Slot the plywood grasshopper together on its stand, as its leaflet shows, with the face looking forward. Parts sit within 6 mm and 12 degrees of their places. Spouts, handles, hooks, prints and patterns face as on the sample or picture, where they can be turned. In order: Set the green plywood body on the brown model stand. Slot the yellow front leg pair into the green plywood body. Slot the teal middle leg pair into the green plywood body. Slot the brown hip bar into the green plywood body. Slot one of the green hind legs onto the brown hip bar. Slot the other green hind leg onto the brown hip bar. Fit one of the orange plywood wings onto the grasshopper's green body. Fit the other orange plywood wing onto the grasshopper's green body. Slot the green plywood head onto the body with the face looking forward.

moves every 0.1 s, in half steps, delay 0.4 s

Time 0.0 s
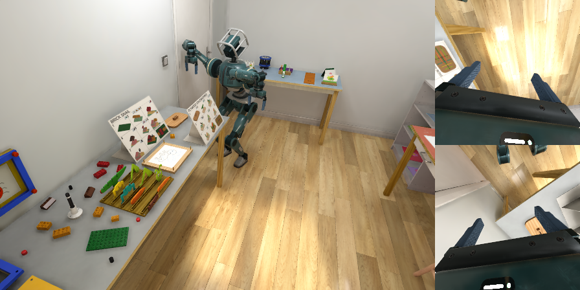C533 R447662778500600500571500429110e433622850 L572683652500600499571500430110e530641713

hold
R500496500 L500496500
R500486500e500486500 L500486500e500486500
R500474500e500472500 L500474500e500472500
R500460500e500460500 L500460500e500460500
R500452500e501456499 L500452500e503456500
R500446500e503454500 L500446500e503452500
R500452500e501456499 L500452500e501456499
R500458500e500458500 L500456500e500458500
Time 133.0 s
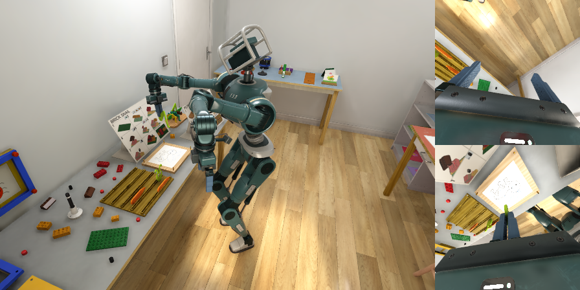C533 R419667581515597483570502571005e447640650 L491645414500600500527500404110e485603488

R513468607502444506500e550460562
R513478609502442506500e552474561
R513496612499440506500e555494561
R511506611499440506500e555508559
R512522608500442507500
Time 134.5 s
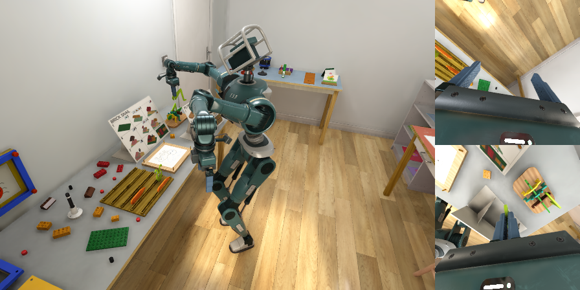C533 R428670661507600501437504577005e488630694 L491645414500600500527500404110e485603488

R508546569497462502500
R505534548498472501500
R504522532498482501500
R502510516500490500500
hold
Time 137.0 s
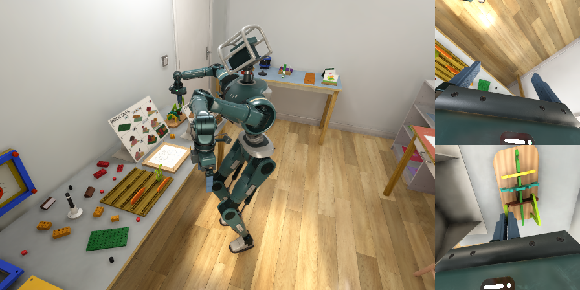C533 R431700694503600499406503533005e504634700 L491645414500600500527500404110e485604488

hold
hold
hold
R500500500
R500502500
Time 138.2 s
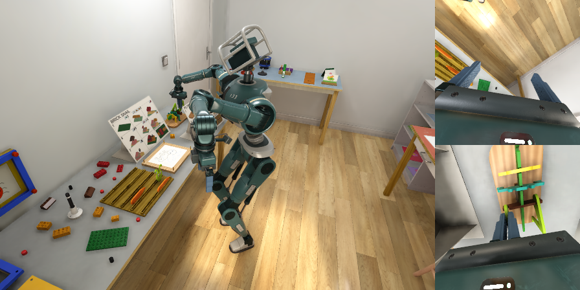C533 R431708695504600499405504532005e502635699 L491645414500600500527500404110e485604488

R502508499
hold
R502502499502500499500
hold
hold
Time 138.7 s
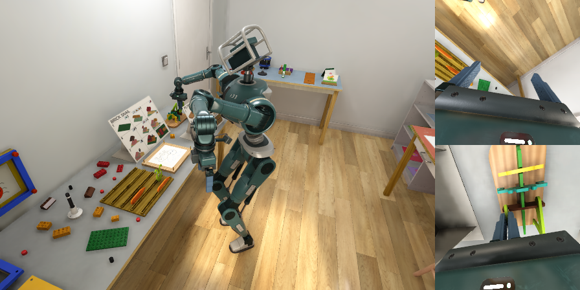C533 R432711695503600499405503532005e502635699 L491645414500600500527500404110e485604488

R500502500500504503500
R500504500501506504500
R502506499503508508500
R502510499503508508500
R500514500502506506500
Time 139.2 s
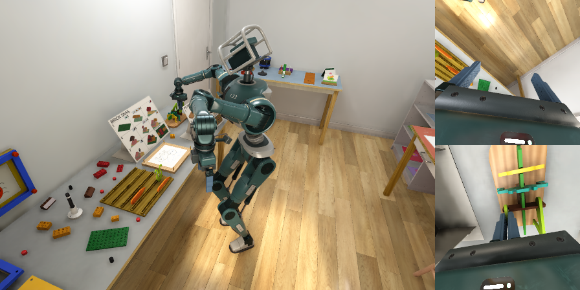C533 R432711695503600500406503533005e502635699 L491645414500600500527500404110e485604488

R500516500
R498514501
R498510501
R500506500
hold
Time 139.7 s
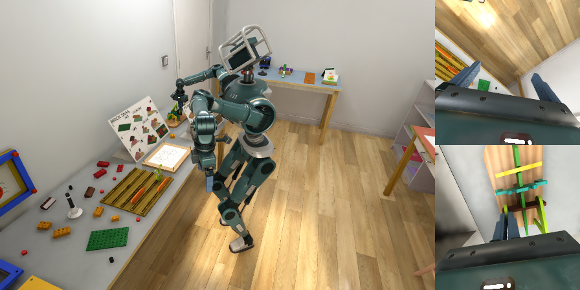C533 R432714695498600501408498538005e505635700 L491645414500600500527500404110e485604488

hold
R500502500502500503500
R500504500502500506500
R500508500503502508500
R500514500502502506500
R499518498
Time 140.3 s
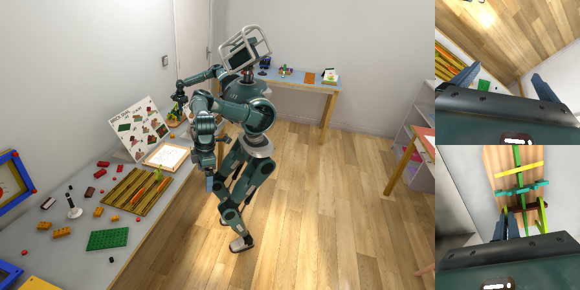C533 R432715695498600502408497538005e504635700 L491645414500600500527500404110e485604488

R498520501
R498520501500500500500
R498528501500500500500
R496530501
R496532501
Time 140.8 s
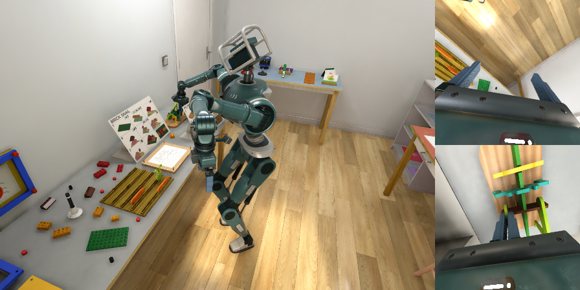C533 R432717695493600504408492539005e506635700 L491645414500600500527500404110e485604488

hold
hold
R497528502498498494500
R495526504497496492500
R495518504495494489500
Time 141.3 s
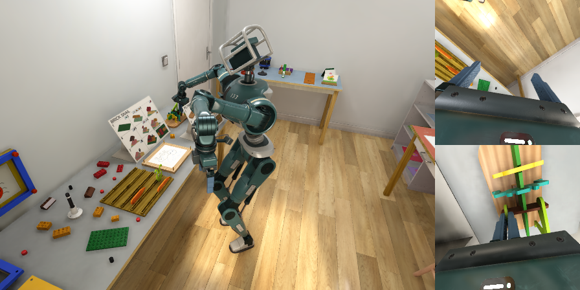C533 R432717695491599504409490539005e506635700 L492646413499600500527500404110e485604488

R495512504495494486500
R495506504495492486500
R497500502495492486500
R497498502497494490500
R498498501497496492511
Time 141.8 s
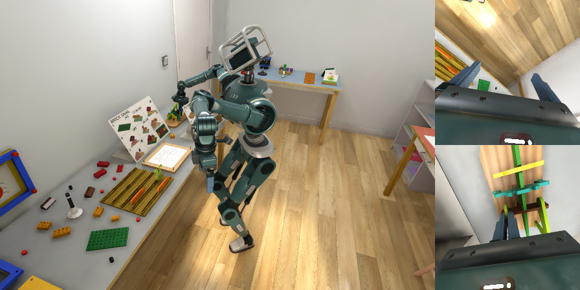C533 R432717695494600502408494538005e505635700 L492646414499600500527500404110e485604488

hold
hold
hold
hold
hold
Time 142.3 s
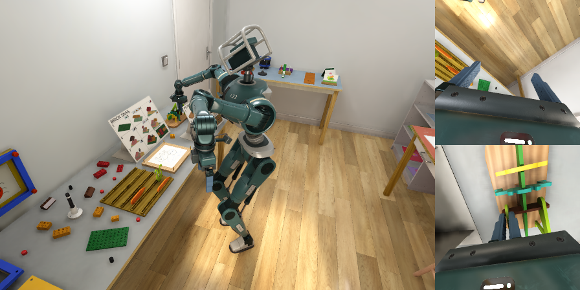C533 R432716696503600499406503533013e501635699 L491645414500600500527500404110e485604488

hold
hold
R498502501
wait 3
R500496500
R500488500
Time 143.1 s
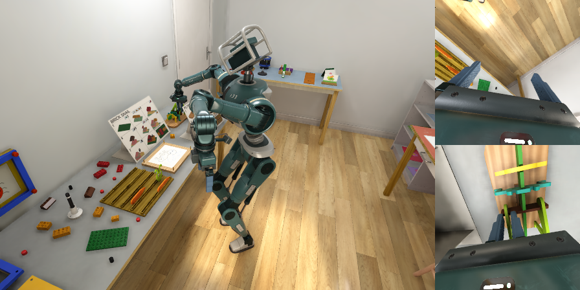C533 R431716696503600499406503533016e500635699 L491645414500600500527500404110e485604488

R499474496
R499462486500500500508
R498454467498500501500
R497452445497500502500
R495454422494500502500
R494460403492500503500
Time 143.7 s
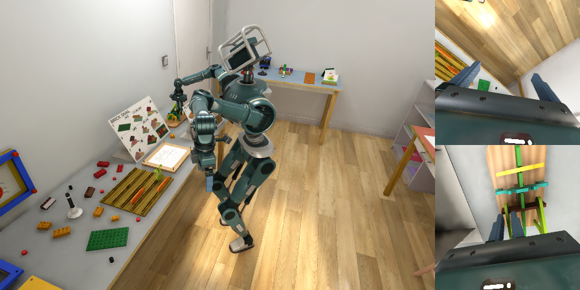C533 R431712695503600499406503533016e501635699 L491645414500600500527500404110e485604488

R493466391492500503500
R492468387492500503500
R492468384491498501500
R493468386491498501500
R492468387492500503500
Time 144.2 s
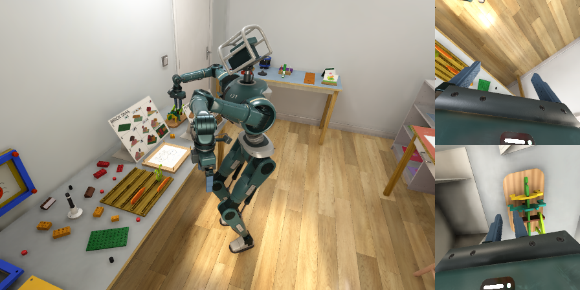C533 R430701677501600495406502533024e502634699 L491645414500600500527500404110e485604488

R492468387491500504500
R493468386491500504500e446488477 Le500500500
R495468388490500503500
R492468387491500504500
R493476386492500503500
